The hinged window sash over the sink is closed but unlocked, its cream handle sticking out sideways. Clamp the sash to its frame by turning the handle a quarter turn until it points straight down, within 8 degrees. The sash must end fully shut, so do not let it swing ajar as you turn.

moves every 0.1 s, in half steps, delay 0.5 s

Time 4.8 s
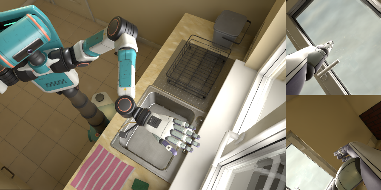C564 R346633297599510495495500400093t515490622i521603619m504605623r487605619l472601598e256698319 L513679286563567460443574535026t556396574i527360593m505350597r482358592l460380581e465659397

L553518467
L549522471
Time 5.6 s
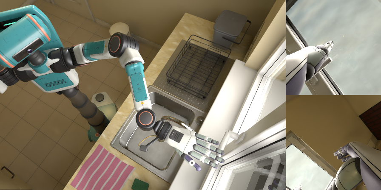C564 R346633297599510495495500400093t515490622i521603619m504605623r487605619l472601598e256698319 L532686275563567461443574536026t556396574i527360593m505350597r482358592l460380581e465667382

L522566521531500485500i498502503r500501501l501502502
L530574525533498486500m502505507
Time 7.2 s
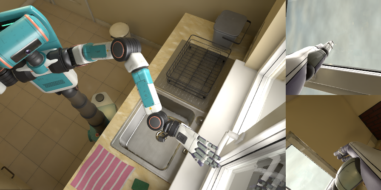C564 R344633296599510496496501400093t515490622i521603619m504605623r487605619l472601598e256698319 L546706291592539499479551583027t556396574i529365597m502343586r481355587l460379580e469671385

L562518572522486495500m508528528r504515516l500503504e510506518
L560514566518486497500i490490488r504516517e503500507
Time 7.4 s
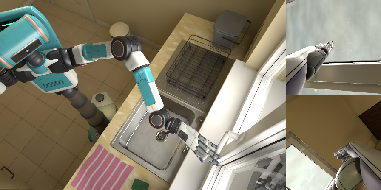C564 R344633296599510496496501400093t515490622i521603619m504605623r487605619l472601598e256698319 L548707295595532504482542589027t556396574i529366598m503343587r482355587l461380581e469670386

L558510562514484498500i490489487m507530528r504516517
L556508561513484499500i489488485m507531529r504517517
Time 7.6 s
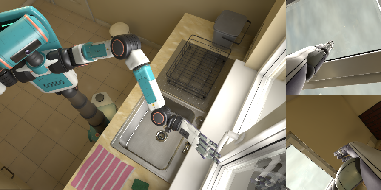C564 R343633296599510496495501400093t515490622i521603619m504605623r487605619l472601598e256698319 L550707299597524507485533593027t556396574i529366598m503344587r482355588l461380581e469669388

L555504559511484500500i489488484m507532529r504517518l500502503
L556502557510482498500i488493489m506529524r503517516
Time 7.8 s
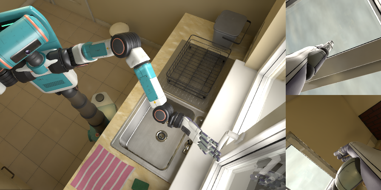C564 R343633296599510496496501400093t515490622i521603619m504605623r487605619l472601598e256698319 L553707303598516509488523596027t556396574i530366599m504344588r483355588l461380581e470669390

L554500558510482498500i498501501
L553496556512482497500i503503505m503524518r500513512
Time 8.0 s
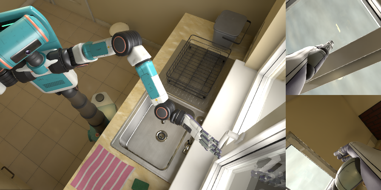C564 R344633296599510496496501400093t515490622i521603619m504605623r487605619l472601598e256698319 L555706306599511509489516598026t556396574i530367600m504345589r483355588l461380581e470668391

L552494552511482495500i504504507m502522516l499501500e499500498
L550492548510482494500i503504506m502520515r499511510l498501500e502504499
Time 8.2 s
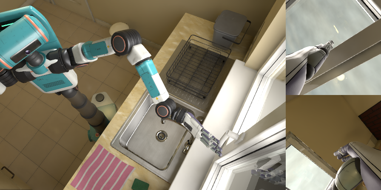C564 R343633296599510495495501400093t515490622i521603619m504605623r487605619l472601598e256698319 L556706308599506509490510599028t556396574i529359591m505349595r483358592l461381583e470667392

L552492552509482496500i503502504m501520515e501504497
R516496517 Li503503504m500519516r498511510l499500499e500502494
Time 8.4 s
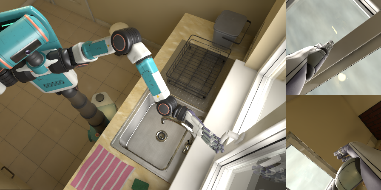C564 R344633296599510496496501400093t515490622i521603619m504605623r487605619l472601598e256698319 L557705310599503510490505599028t556396574i520354583m509354601r487361595l461381583e469667393

L548500547i503502502m500520517r497511510l499500499
L548500547i503502503m499520517r497511511
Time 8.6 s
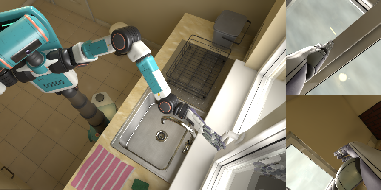C564 R344633296599510496496501400093t515490622i521603619m504605623r487605619l472601598e256698319 L559704313599499510490500599026t556396574i521355585m510356603r487361596l461381583e469666394

Li502503504m499521518r496511511l499500499
L543500541i501504505m498521519r496512512l500501501
